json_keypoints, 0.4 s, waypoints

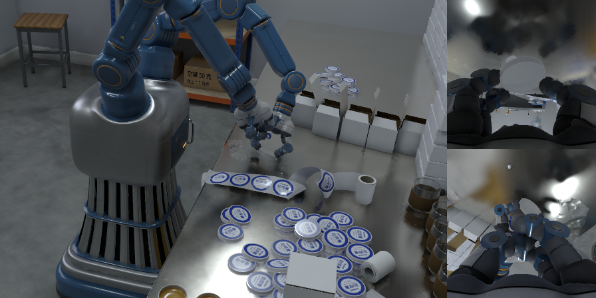R 477 -168 109, 38 38 -85, -92 3 -40, 0, tips 0 5 100, 20 0 106, -19 -4 103. L 494 -133 32, -19 -58 -79, 97 -23 -7, 45, tips 0 36 108, 17 -35 109, -17 -28 109. Camera 639 -1519 803, -17 85 -49, 97 23 6
{"right": {"points": [431.8, -213.3, 210.3, 486.1, -168.3, 112.7, 467.7, -167.7, 104.8], "thumb": [0.0, 5.1, 99.6], "index": [20.5, 0.2, 106.2], "middle": [-19.4, -3.8, 103.3]}, "left": {"points": [516.7, -64.1, 127.2, 525.4, -140.7, 29.7, 462.4, -126.0, 34.1], "thumb": [0.0, 35.7, 108.0], "index": [16.5, -35.0, 109.3], "middle": [-17.0, -28.4, 109.1]}}

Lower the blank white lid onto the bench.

{"right": {"points": [432.2, -213.6, 209.8, 486.5, -168.5, 112.3, 468.1, -167.9, 104.4], "thumb": [0.0, 8.6, 95.6], "index": [14.9, -7.3, 98.4], "middle": [-15.3, -8.3, 99.0]}, "left": {"points": [516.8, -64.4, 120.8, 518.0, -139.3, 23.8, 469.6, -128.0, 27.3], "thumb": [0.0, 26.2, 103.9], "index": [15.6, -26.8, 107.3], "middle": [-15.6, -25.2, 107.3]}}
